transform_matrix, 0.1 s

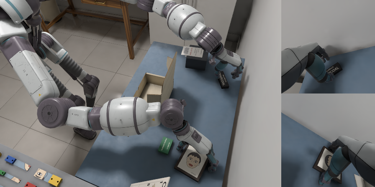R 973 -326 17, 0 -12 -99, 99 -17 2, 119, tips 22 -14 151, 30 130 153, 6 130 154. L 1007 126 61, 0 6 -100, -92 -40 -2, 58, tips 21 -19 153, 30 -97 155, 6 -97 155. Base. Camera 973 -712 881, -31 55 -78, 91 40 -8
right matrix: 0.169 0.986 -0.003 0.973 0.978 -0.168 -0.123 -0.326 -0.122 0.018 -0.992 0.017; gripper: 0.119; thumb: 0.022 -0.014 0.151; index: 0.030 0.130 0.153; middle: 0.006 0.130 0.154
left matrix: 0.401 -0.916 -0.005 1.007 -0.914 -0.401 0.056 0.126 -0.053 -0.018 -0.998 0.061; gripper: 0.058; thumb: 0.021 -0.019 0.153; index: 0.030 -0.097 0.155; middle: 0.006 -0.097 0.155
base: 0.000 0.000 0.000

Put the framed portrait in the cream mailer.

right matrix: 0.169 0.986 -0.004 0.974 0.978 -0.168 -0.122 -0.327 -0.121 0.017 -0.993 0.019; gripper: 0.108; thumb: 0.022 -0.003 0.153; index: 0.030 0.123 0.154; middle: 0.006 0.125 0.154
